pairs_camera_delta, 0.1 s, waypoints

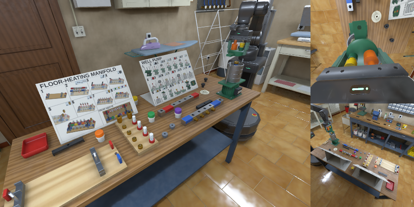R 505 -321 916, 4 85 53, -59 -41 70, 90. Base. Camera 1297, -4 -85 -52

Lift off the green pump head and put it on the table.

position x=-23 y=-14 z=+55 rotation rx=-0.4 ry=-3.2 rz=-2.0 grip=-10
